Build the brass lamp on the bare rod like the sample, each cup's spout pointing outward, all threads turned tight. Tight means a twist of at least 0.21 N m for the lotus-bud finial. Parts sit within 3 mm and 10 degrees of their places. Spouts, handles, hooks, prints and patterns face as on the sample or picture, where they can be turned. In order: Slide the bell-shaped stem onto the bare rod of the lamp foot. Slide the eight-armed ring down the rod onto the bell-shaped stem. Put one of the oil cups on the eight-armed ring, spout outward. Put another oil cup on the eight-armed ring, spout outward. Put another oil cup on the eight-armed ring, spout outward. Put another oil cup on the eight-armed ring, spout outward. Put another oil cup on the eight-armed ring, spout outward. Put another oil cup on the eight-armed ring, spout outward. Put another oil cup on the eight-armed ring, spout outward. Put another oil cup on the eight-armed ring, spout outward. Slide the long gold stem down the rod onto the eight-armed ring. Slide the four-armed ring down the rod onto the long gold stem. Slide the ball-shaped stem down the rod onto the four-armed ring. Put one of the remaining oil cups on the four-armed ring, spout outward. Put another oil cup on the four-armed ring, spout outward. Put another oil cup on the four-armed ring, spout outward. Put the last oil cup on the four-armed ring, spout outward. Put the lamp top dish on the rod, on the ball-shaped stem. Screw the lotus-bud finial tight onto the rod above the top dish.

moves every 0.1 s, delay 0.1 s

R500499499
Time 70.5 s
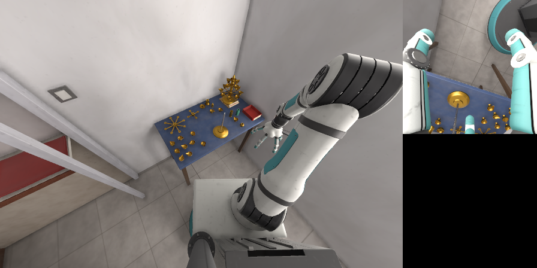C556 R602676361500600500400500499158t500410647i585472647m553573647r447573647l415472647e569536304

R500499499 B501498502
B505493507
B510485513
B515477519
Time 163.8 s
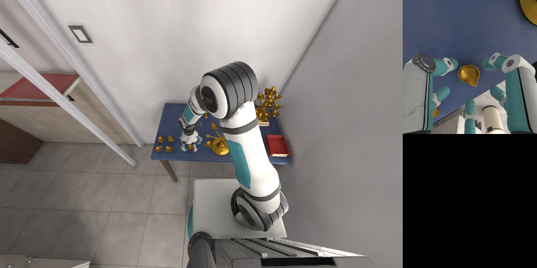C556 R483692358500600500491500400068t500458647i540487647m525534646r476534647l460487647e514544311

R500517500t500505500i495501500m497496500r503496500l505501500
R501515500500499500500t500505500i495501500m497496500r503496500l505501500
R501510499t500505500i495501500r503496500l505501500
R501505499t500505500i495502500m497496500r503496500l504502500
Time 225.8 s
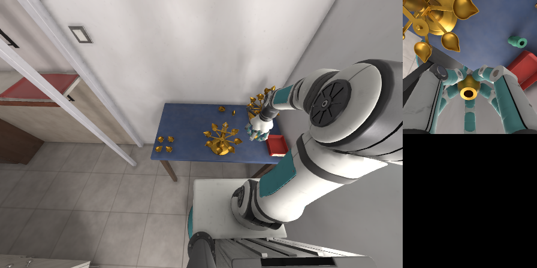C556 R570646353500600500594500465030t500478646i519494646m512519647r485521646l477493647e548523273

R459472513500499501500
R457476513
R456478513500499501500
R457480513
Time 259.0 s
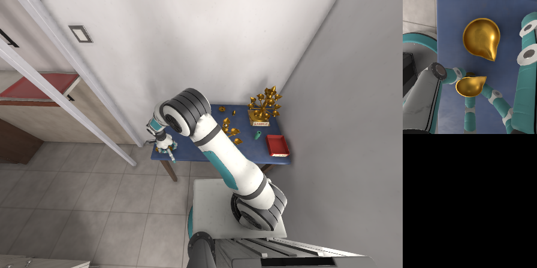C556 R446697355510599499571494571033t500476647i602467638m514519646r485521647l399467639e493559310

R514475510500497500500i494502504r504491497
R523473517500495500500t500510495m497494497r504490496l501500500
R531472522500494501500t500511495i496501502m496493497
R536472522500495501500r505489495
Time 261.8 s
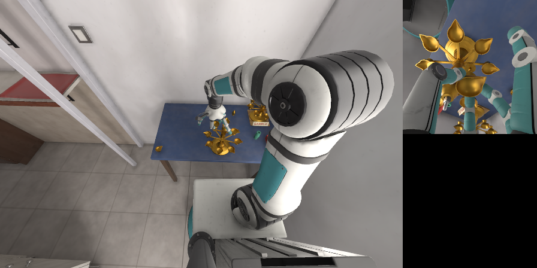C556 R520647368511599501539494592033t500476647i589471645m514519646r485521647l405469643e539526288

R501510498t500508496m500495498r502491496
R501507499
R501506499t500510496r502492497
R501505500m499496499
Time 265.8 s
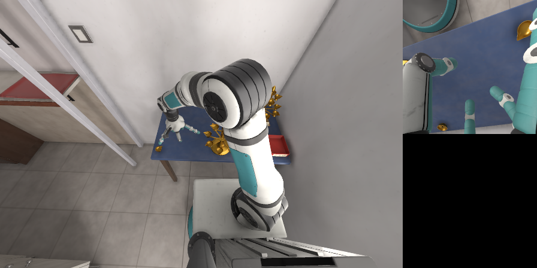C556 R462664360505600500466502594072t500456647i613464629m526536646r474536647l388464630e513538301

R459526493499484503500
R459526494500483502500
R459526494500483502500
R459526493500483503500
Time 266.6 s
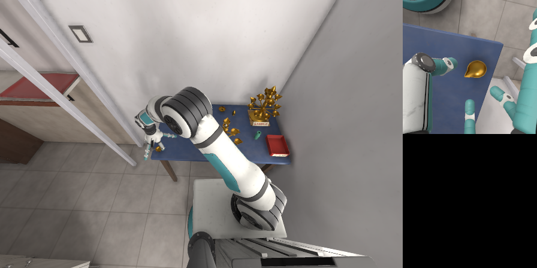C556 R430687356500600499427501569072t500456647i613464629m526536646r474536647l388464630e491558307

R498507498
hold
hold
R501498500
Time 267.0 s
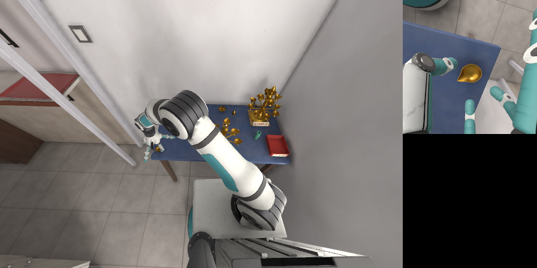C556 R428689355499600499426500567072t500456647i613464629m526536646r474536647l388464630e490560308

R501499500t500502500m499499500r501498500
R500505499t500505500m497496500r503496500
R499511499500499500500r503496500
R499515499t500505500m498496500r503496500
R499516499501499500500t500505500m498496500r503496500
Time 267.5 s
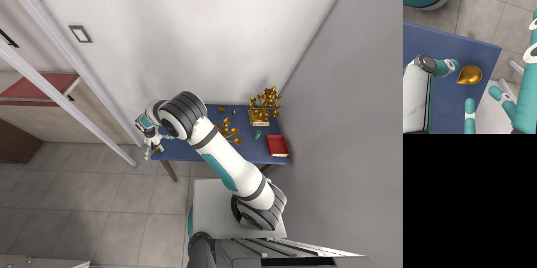C556 R428693355500600499425500566063t500461646i613464629m523532646r477532647l388464630e488563309

R500514499t500505500m497496500r503496500
R500510499t500505500r503496500
R501504499500500500500t500505500m497497500r503496500
R501500499t500505500m497497500r503496500
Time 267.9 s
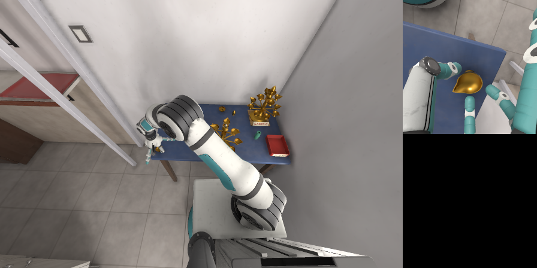C556 R428699355500600500425500566052t500467646i613464629m521528646r480528647l388464630e487566310

Rt500505500m498497500r503496500
Rt500505500m498496500r503496500
Rt500505500m498496500r503495500
Rt500505500m497496500r503495500
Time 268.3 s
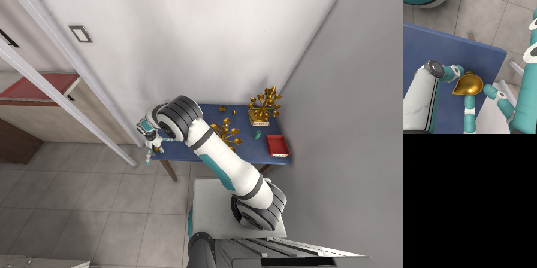C556 R428699355500600500425500566041t500473647i613464629m518524646r483523647l388464630e487566310

Rt500500499m497496500r501499500
Rt500503498m499498499r502498498
Rt500508496i496501504m497496497r504495496l502501502
Rt500511496i494502505m496495497r505493496l506502505
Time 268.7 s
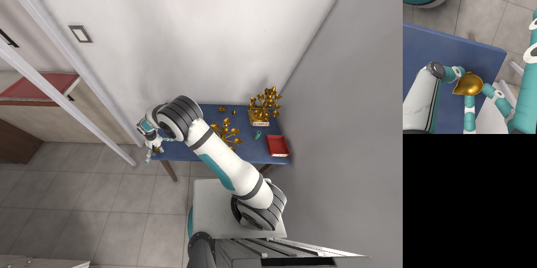C556 R428699355500600500425500566037t500474646i612464629m517523647r485521647l388464630e487566310

Ri494502505m496494497l508503507
Ri494502505l508502506
R501498499i494502505m496493497r505493497l504501503
R501492499500502500500t500509496i494502505l502501501
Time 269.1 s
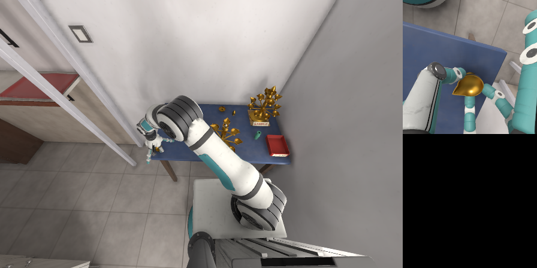C556 R428699355500600500425500566036t500476646i605466636m516523646r485521646l399467639e487566310

R503485499500505500500i494502504
R511478498501511500500i495501503l499500499
R521475498502518501500i497501502
R532474497502524501500t500510495i496501502
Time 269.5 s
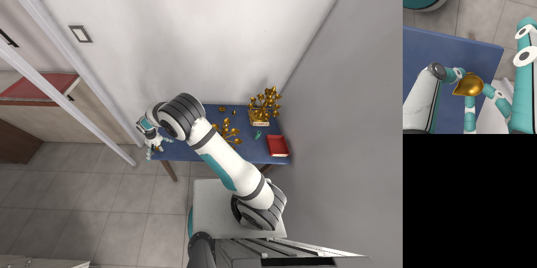C556 R431692355500600501434499575036t500476646i598468641m516522646r485521646l404469643e492558307

R540475497502528501500
R543476497502530502500
R545477496501531502500i496501502m495492496r505492496
R545477496501531502500
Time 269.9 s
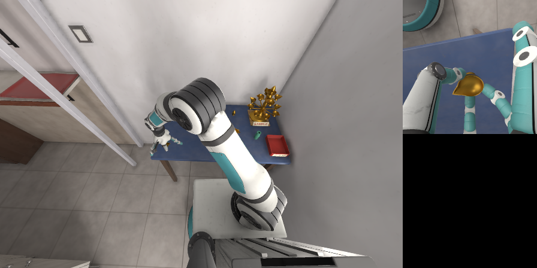C556 R448681354498600504471495596036t500476646i595469643m517522646r485521646l405469643e504544303

R545477496501530502500i496501502
R545478496501530502500
R545478496501530502500
R544477496501530503500t500509496i498501501
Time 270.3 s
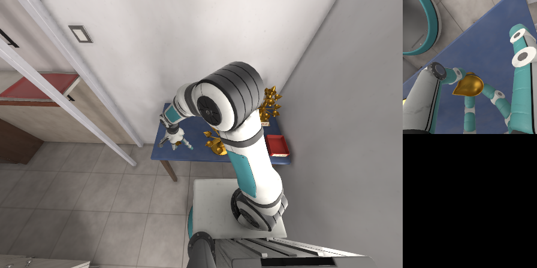C556 R467672353497600507518494598035t500476646i591470645m516522646r485521646l405469643e518534296

R544477497501530503500
R545477497501530503500
R545477496501530503500
R545478496501531504500
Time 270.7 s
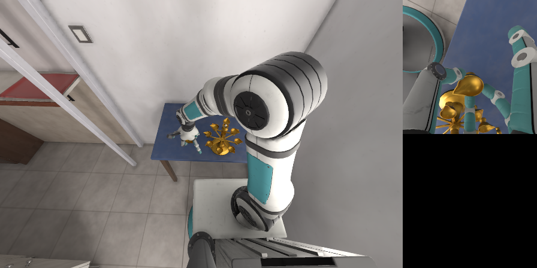C556 R487662352495599511560494579035t500476646i589471645m516522646r485521646l405469643e532526285

R544478496501531504500
R544477496500530504500
R545477496500529504500
R545478497500530505500
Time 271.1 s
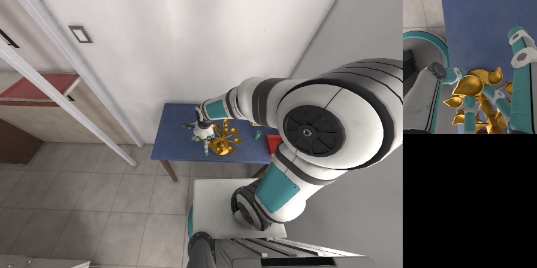C556 R506652350494599514590500543035t500476646i589471645m516522646r485520646l405469643e543523270

R544478497500530505500
R541480497500527504500
R536484498500523504500
R526492498500517503500
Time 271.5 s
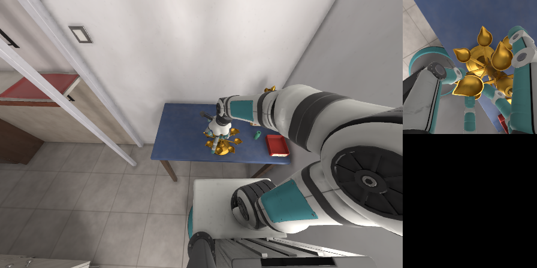C556 R524644349492598517600507502035t500476646i589471645m516522646r485520646l405469643e548523257

R516499499500511501500
R508502500500505500500
hold
hold
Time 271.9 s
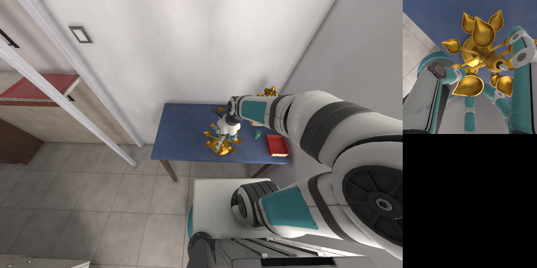C556 R530643349492598518599510487035t500476646i589471645m516522646r485520646l405469643e548523256

hold
R501504500
R501510500
R501513500499499501500
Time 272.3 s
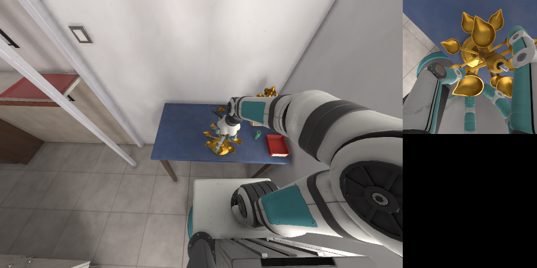C556 R530645349493598518599510487035t500476646i589471645m516522646r485520646l405469643e547523258

R501512500
R501510500
R501507500
R501506500
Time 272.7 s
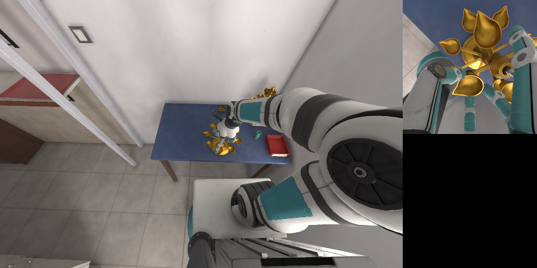C556 R530650349492598517599510488035t500476646i589471645m516522646r485520646l405469643e547523262

R502505500
hold
R501500500
hold
hold
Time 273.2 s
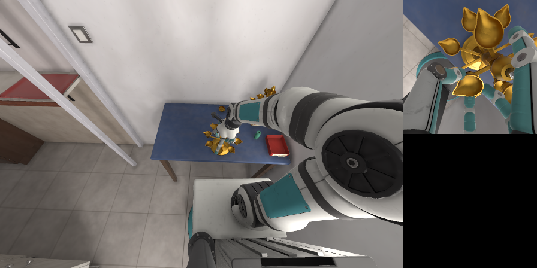C556 R530652349492598517599510488035t500476646i589471645m516522646r485520646l405469643e546523263

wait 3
R502500501
Rt500510495m496492497r505493497
R501500500
hold
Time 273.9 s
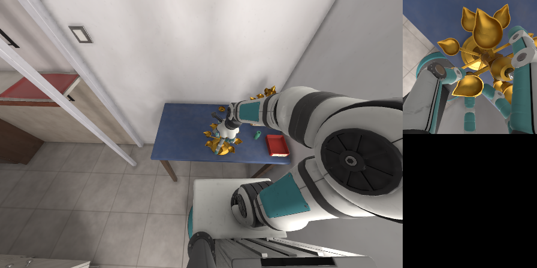C556 R530652350492598517599510488035t500476646i589471645m516522646r485520646l405469643e546523264

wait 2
Rt500505498m498496498r502497498l498499499
Rt500500501m499500500r500499500l499500500
Rt500499500m500501500r500501500
Rm501501500r500501500
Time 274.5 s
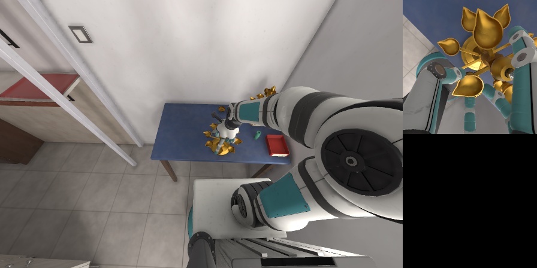C556 R530652350492598517599510488037t500474647i589471645m516523646r485521646l404469643e546523264

Rt500500499r499501500
Rt500499500i502500499m501501500r499502500l498499499
Rt500494500i506498497m503504500r497504500l495498497
Rt500490500i513496492m505507500r495507500l490496493
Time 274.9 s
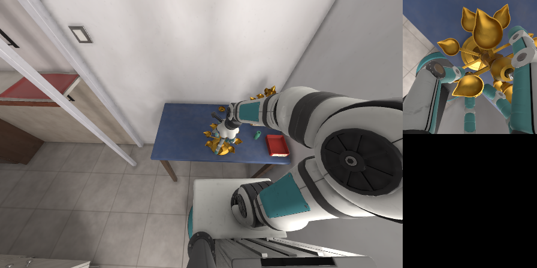C556 R530652350492598517599510488040t500473646i590471645m518524646r484522646l405469643e546523264

Rt500491500i515495490r495507500l487496490
Ri513496491l490497492
Ri511496491m501501500l495498496
Rt500499500i507497494l496498497
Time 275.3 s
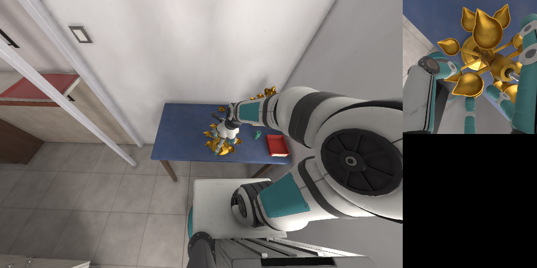C556 R530652350492598517599510488058t500463647i606466635m522531646r479529646l395466636e546523264

R501497499i505498496
R502492498l496499497
R502487498i501500499
R502484497l496499496
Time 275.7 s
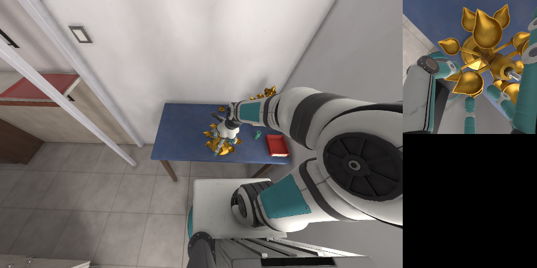C556 R530650349492598517599510488059t500463647i613463629m522531646r478530646l392465633e547523260

R502485497i501500499l496499496
R502487498i504499496
R502492498i504499496
R501496499
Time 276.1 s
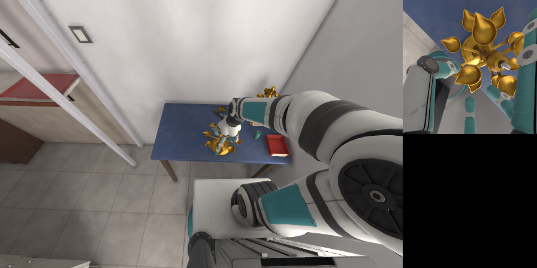C556 R531644348492598517599510488059t500463647i611464631m522531646r478530646l388464629e547523255

hold
R501500500i503499497
hold
Rt500497501i502499498m501502501r498503501l501500501
Rt500485504i495501504m509512504r491513504l507502506
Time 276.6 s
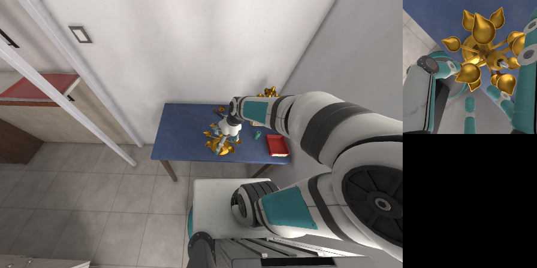C556 R531643348492598517599510488059t500463647i611464631m522531646r478530646l387464629e547523255

Rt500466504i485505511m520527504r480528504l517505513
Rt500459500i478507514m526536500r475534500l523507515
Rt500465496i482506510m522530496r478530496l520507512
Ri491503503
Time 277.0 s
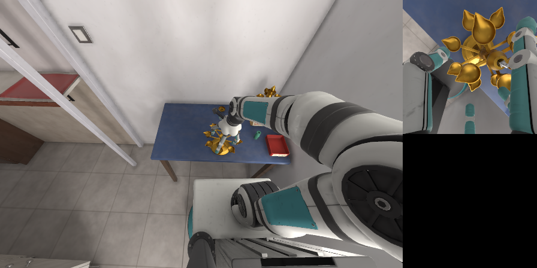C556 R531643348492598517599510488134t500424650i591470646m544561651r456560650l406469643e547523255

Rt500489497i498501499
hold
Rt500498499
Rt500501500l501500500
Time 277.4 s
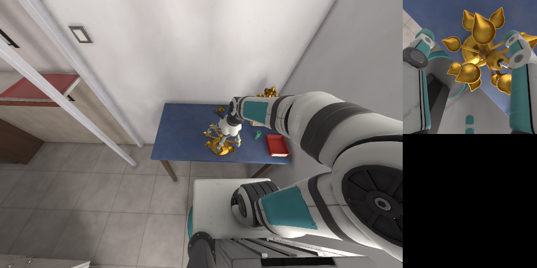C556 R531643348492598517599510488158t500409646i584473647m553572647r448572647l414472647e547523255

R501495500t500506501i498501500m498498500r502497500l504501500
R501488501499499499500t500509501i494502500m496495500r504495500l507502500
R499479505499498499500t500511500i491503500m494492500r505493500l509503500
R497472512500498499500t500510500i490503500m494492500r506492500l510503500
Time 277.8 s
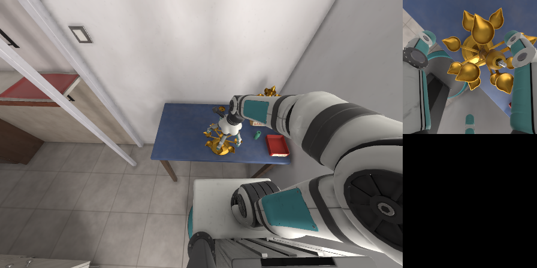C556 R531640349493598516599509489152t500416647i580474647m550568647r451568647l420474647e548523253

R495472521499497498500t500508500i490503500m494492500r506492500l510503500
R492479532499496498500t500506500i490503500m494492500r506491500l510503500
R490490542499496498500t500505500i490503500m494491500r506491500l510503500
R490500547499496498500t500505500i490503500m494491500r506491500l510503500
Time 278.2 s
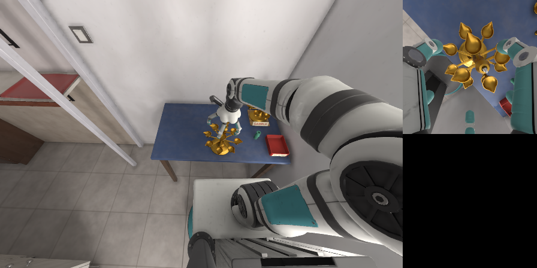C556 R528630360494599515600507494128t500427647i568478647m542558647r458558647l432478647e546523264

R492507549499496498500t500506500i489503500m494491500r506492500l510503500
R497513548499496498500t500507500i489503500m493491500r506491500l510503500
R502517547499496498500t500508500i489504500m493491500r507491500l511503500
R506520546500496498500t500508500i496502500m497496500r506492500l509503500
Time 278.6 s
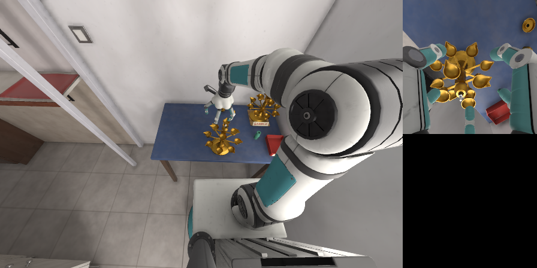C556 R525634381497599512600503500105t500435647i555482647m534547647r465547647l444482647e542526287

R508522545500496498500t500509500i496502500m497496500r503497500l504502500
R509523543500496498500t500508500i496501500m498497500r502497500l503501500
R511524542500496498500t500504500
R512524542500496498500t500504500
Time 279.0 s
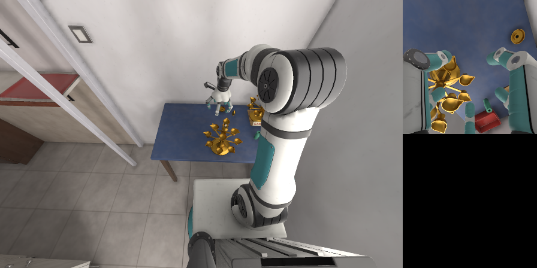C556 R528644401500599510600500506090t500445647i549484647m531542647r470542647l451484647e540535308

R512525542499496498500t500503499i496501499m497497499r503496499l504501499
R513525541499496498500t500507499i491503498m494492498r506492498l510503498
R513526540500496498500t500501500i500500499m500499500r500500499l501500500
R512527539500496498500t500500501i503499500m502502500r498503500l497499500
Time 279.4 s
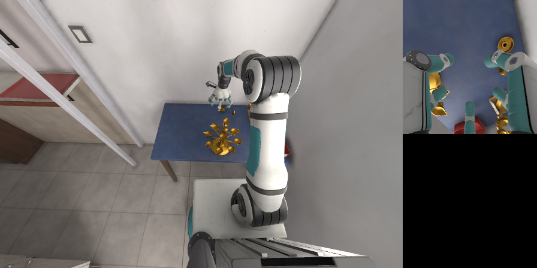C556 R533656420502600508599497513077t500451646i543486646m527537646r474536646l457486646e541549326

R512529538499496498500t500499500m503504501
R513530538499496498500
R512532536500496498500
R511535534500496498500
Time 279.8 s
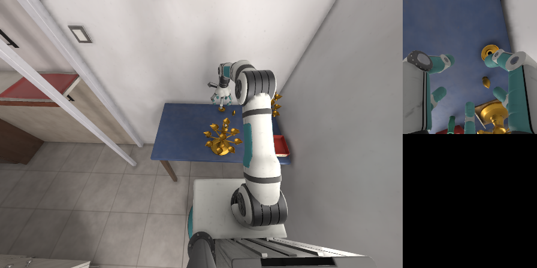C556 R538669437505600505598494519084t500450647i547484646m530540647r471540646l452484646e541570341

R510536528500496499500
R509536522500496499500
R506530514500497499500
R504522506500498499500
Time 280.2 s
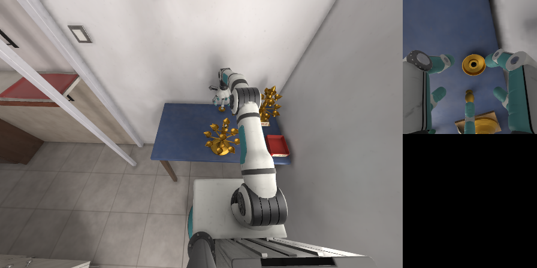C556 R542686449507600504597492525084t500450646i548484646m530541647r471540646l452484646e542593349

R502512502
hold
R501499499
hold
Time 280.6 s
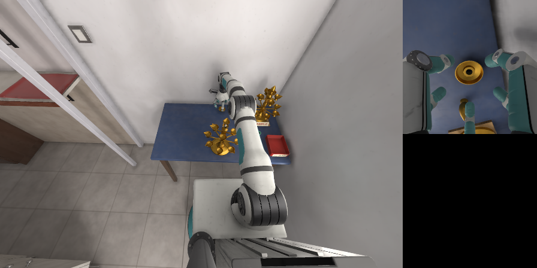C556 R542690450507600504596492526084t500450646i548484646m530541647r471540646l452484646e542597350

hold
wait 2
R500498498
hold
hold
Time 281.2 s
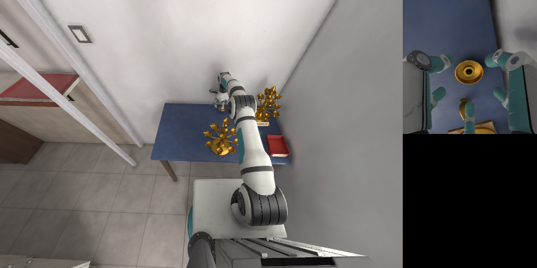C556 R542690450507600504596492526084t500450646i548484646m530541647r471540646l452484646e542596350

hold
R502505498t500503500i497501500m498497499r502498500l503501500
R503512499t500505500i496501500m497496499r503496500l504502500
R503517499499500500500m497496500l504502500
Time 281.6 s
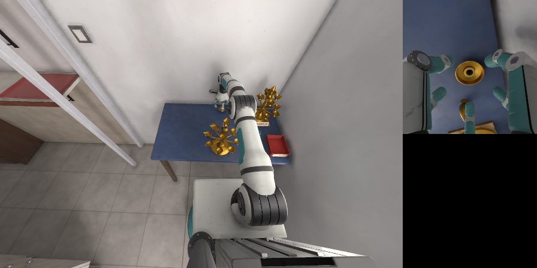C556 R543693450507600504596492526080t500452647i546485646m528539646r472539646l454485646e543598350

R503518499t500505500i496501500m497497500r502496500l504502500
R503516499t500505500i496502500m497497500r502496500l504501500
R502511499t500505500m497496500r502497500l504501500
R501505499t500505500i496501500r503497500l504501500
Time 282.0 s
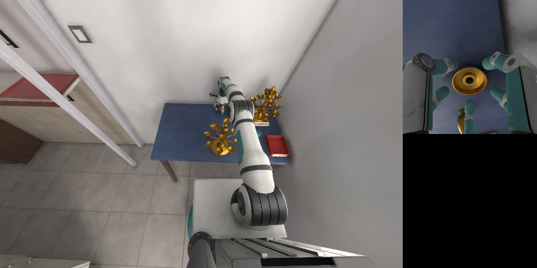C556 R544700450507600503596492526069t500458647i541487646m525535646r475534646l459487646e543605351

Rt500505500i496501500m498496500r503497500l504501500
R501499498t500505500m498496500r503497500l504501500
Rt500505500i496501500m498497500r502497500l504501500
Rt500505500m497497500r502497500l504501500
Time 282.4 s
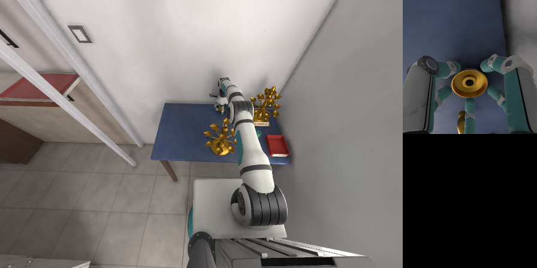C556 R544701450507600503596492526058t500465646i537488646m522530646r478531646l463488646e543605351

Rt500505500i496501500m497497500r502497500l504501500
Rt500505500m497497500r502497500l504501500
Rt500499500i497501500m501500500r502497500l504501500
Rt500499500i497501501r499500500l499500500
Ri500500501l499500500
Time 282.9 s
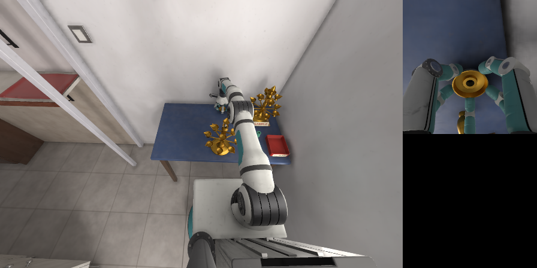C556 R544701450507600503596492526054t500467647i534489646m521529647r480528647l467489647e543605351

Rt500507498i494502498m495493498r504494498l507503498
Rt500512496i488504495m491488495r509488495l515505495
R501498499t500515494i483506492m488484492r512484492l519506492
R501491499
